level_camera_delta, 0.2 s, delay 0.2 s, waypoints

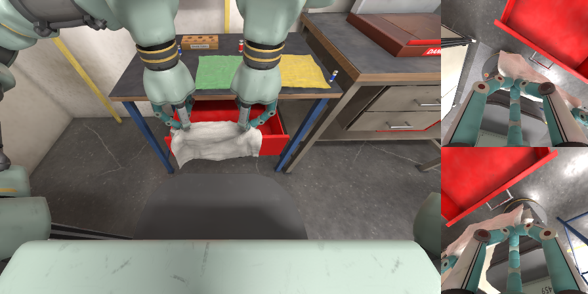R 64 276 261, 0 100 1, 50 1 -87, 0, tips 0 -8 144, 10 4 143, -5 2 144. L -98 275 261, 1 100 1, 49 -1 87, 1, tips 0 8 145, 11 -5 145, -5 -2 144. Base. Head 0 55. Camera 1189, -1 82 57, 100 1 0

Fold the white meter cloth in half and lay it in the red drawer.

R500500500500500500500t500511494i488494493m515493491 L501499500500500500499t500489494i484508491m512506491 B500501500
